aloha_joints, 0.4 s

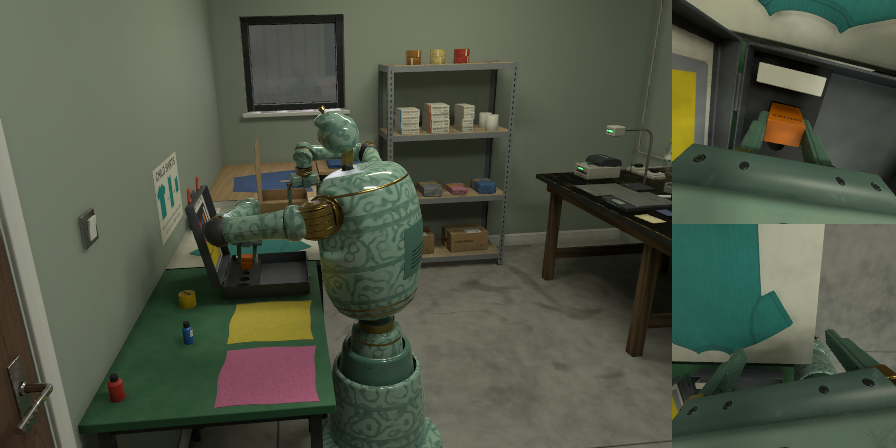R joints 121 64 -98 119 -125 118 -120, 450 -309 209, 9 -10 -99, -71 -71 0, 110. L joints 92 19 -91 96 102 -97 49, 516 28 64, 17 -8 -98, -84 -53 -10, 43. Torso joints 259. Base. Camera -605 1485 803, 43 -85 -32, -90 -44 -3
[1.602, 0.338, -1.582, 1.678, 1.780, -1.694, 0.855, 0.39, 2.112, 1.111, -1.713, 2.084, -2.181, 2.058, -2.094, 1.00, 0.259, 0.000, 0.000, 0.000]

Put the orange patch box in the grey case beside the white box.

[1.596, 0.240, -1.596, 1.451, 1.956, -1.770, 0.749, 0.34, 2.112, 1.111, -1.713, 2.085, -2.181, 2.059, -2.094, 1.00, 0.258, 0.000, 0.000, 0.001]
